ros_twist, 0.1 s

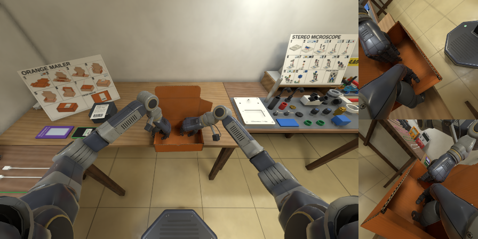R 517 -38 781, 15 20 -97, -2 98 20, 10, tips 15 29 124, 16 65 125, 6 43 75, -10 40 66, -22 39 60. L 492 109 797, 0 42 -91, -3 91 42, 16, tips 16 -26 123, 15 -71 125, 6 -43 69, -10 -41 62, -21 -40 56. Base. Head 0 48. Camera 107 -1 1361, 67 0 -74, 0 -100 0

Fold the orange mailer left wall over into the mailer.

right_twist: {linear: {x: 0.000, y: 0.000, z: 0.000}, angular: {x: 0.00, y: 0.00, z: 0.00}}
right_gripper: {position: 0.025}
right_thumb: {thumb_x: 0.000, thumb_y: 0.000, thumb_z: 0.000}
right_index: {index_x: 0.000, index_y: 0.000, index_z: 0.000}
right_middle: {middle_x: 0.000, middle_y: 0.000, middle_z: 0.000}
right_ring: {ring_x: 0.000, ring_y: 0.000, ring_z: 0.000}
right_little: {little_x: 0.000, little_y: 0.000, little_z: 0.000}
left_twist: {linear: {x: 0.000, y: 0.006, z: 0.010}, angular: {x: -0.23, y: -0.01, z: 0.01}}
left_gripper: {position: 0.000}
left_thumb: {thumb_x: 0.000, thumb_y: 0.000, thumb_z: 0.000}
left_index: {index_x: 0.000, index_y: 0.017, index_z: -0.010}
left_middle: {middle_x: 0.000, middle_y: 0.000, middle_z: 0.000}
left_ring: {ring_x: 0.005, ring_y: -0.008, ring_z: -0.013}
left_little: {little_x: -0.004, little_y: 0.000, little_z: -0.009}
cmd_vel: {linear: {x: 0.000, y: 0.000}, angular: {z: 0.00}}
head: {pan: 0.00, tilt: 0.00}
